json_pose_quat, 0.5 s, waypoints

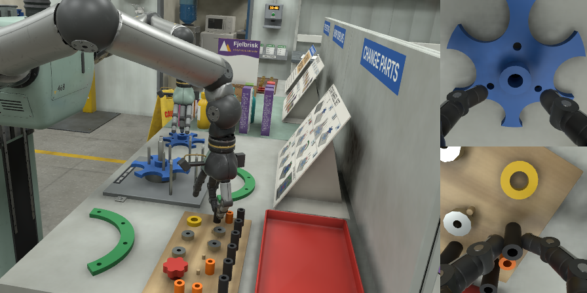R 588 -194 44, 0 0 -100, -53 85 0, 13, tips 0 -17 145, 23 87 140, 0 14 146, -23 87 140. L 363 359 61, 0 -1 -100, -16 99 -1, 48, tips 0 34 145, 23 -102 129, 0 -32 147, -23 -102 129. Base. Camera 704 -1021 495, -13 93 -34, 98 16 6
{"right": {"position": [0.588, -0.194, 0.044], "rotation": [0.001, 0.276, -0.961, 0.001], "gripper": 0.013, "thumb": [0.000, -0.017, 0.145], "index": [0.023, 0.087, 0.140], "middle": [0.000, 0.014, 0.146], "ring": [-0.023, 0.087, 0.140]}, "left": {"position": [0.363, 0.359, 0.061], "rotation": [0.002, 0.080, -0.997, 0.003], "gripper": 0.048, "thumb": [0.000, 0.034, 0.145], "index": [0.023, -0.102, 0.129], "middle": [0.000, -0.032, 0.147], "ring": [-0.023, -0.102, 0.129]}, "base": [0.000, 0.000, 0.000]}

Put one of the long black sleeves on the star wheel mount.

{"right": {"position": [0.567, -0.176, 0.112], "rotation": [-0.004, 0.276, -0.961, 0.003], "gripper": 0.000, "thumb": [0.000, -0.014, 0.144], "index": [0.023, 0.088, 0.140], "middle": [0.000, 0.008, 0.145], "ring": [-0.023, 0.088, 0.140]}, "left": {"position": [0.364, 0.359, 0.062], "thumb": [0.000, 0.033, 0.145], "ring": [-0.023, -0.102, 0.130]}}
